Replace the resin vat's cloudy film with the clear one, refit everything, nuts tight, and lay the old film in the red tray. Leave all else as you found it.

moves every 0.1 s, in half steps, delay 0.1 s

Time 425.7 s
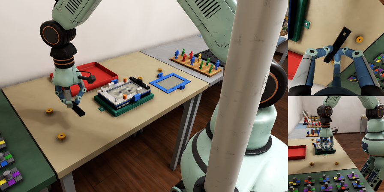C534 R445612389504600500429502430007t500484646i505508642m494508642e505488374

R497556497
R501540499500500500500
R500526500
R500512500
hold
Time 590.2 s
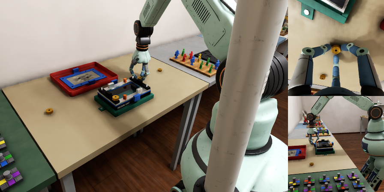C534 R507625479501600500439501579032t500476647i520512646m480512646e532502421

hold
hold
Rt500505500i496498500m504498500
hold
Rt500505500i496498500m504498500
Rt500505500i496497500m504498500
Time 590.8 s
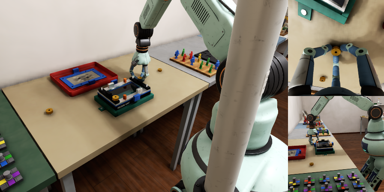C534 R507627479501600500439501579026t500480647i518510647m482510646e532503421

Rt500503500i496497500m500500501
Rt500504498i494497497m506497497
Rt500509495i488493493m512493493
hold
hold
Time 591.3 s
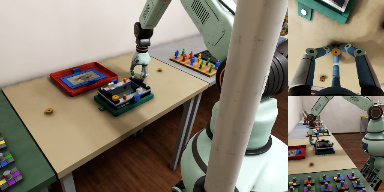C534 R507627479501600500439501579020t500482646i515509646m484509646e532503421

hold
R500486500t500509496
R500472500500492500500t500510496
R500458500500456500500i489493494m511493494
R499452499500420500500t500510495
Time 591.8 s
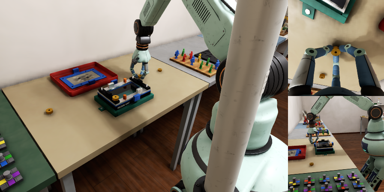C534 R507623479501600500434501575020t500482646i515509646m484509646e532501420

R497448497500402500500t500511495i488492493m512492494
R498448494499396499500t500512494i486491492m514491492
R495450486499396499500
R491454478500396500500
R488464468500398500500t500512494
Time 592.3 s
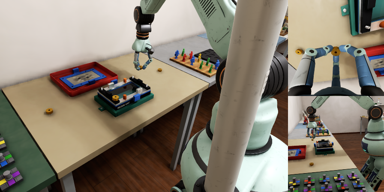C534 R506609477501600500400501491019t500482646i515509646m485509646e534493415

R484470461499396499500
R481482455499396499500
R480490453500396500500
R480494453500398500500
R482498452499398499500
